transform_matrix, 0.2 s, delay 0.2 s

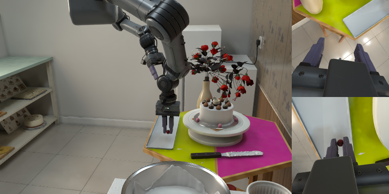R 282 -245 44, 0 0 -100, 97 -26 0, 15. L 299 110 183, 32 -53 -78, -85 -52 0, 70. Base. Camera 150 -1261 553, 4 94 -33, 100 -5 -3
right matrix: 0.260 0.966 -0.002 0.282 0.966 -0.260 0.002 -0.245 0.002 -0.002 -1.000 0.044; gripper: 0.015
left matrix: 0.408 -0.854 0.323 0.299 -0.670 -0.520 -0.529 0.110 0.620 -0.001 -0.785 0.183; gripper: 0.070
base: 0.000 0.000 0.000

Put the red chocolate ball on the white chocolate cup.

right matrix: 0.263 0.965 -0.004 0.324 0.965 -0.263 0.001 -0.245 0.000 -0.004 -1.000 0.120; gripper: 0.010
left matrix: 0.408 -0.854 0.323 0.299 -0.670 -0.521 -0.529 0.110 0.620 -0.001 -0.785 0.183
